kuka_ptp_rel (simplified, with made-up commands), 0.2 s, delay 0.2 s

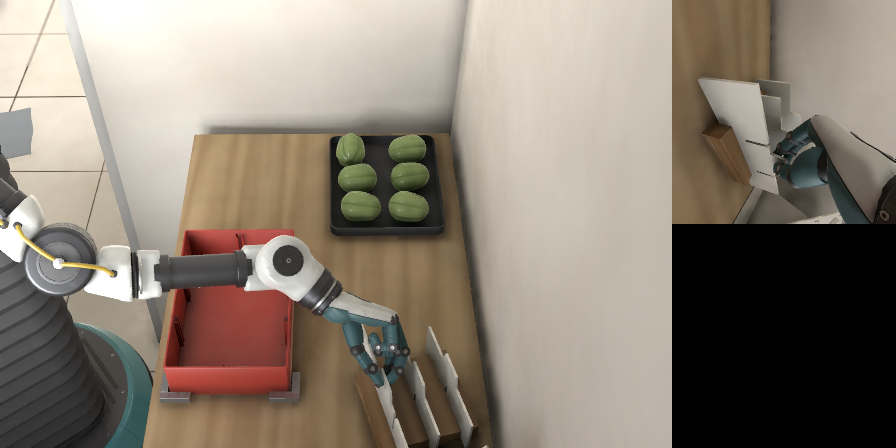R joints 19 44 52 -13 -43 3, 415 -768 96, -27 -74 -62, 95 -32 -2, 0, tips 15 40 124, 24 55 126, 7 54 125, -10 40 62, -21 39 56. Torso joints 426. Base. Camera -25 -1234 1140, 40 53 -74, 79 -61 0

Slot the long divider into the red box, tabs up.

PTP_REL {A1 -1.13, A2 2.54, A3 5.22, A4 3.66, A5 -4.33, A6 -1.57}
SET_ring({ring_x 0.1, ring_y 0.9, ring_z -1.0})
SET_little({little_x -0.6, little_y 0.1, little_z -1.3})
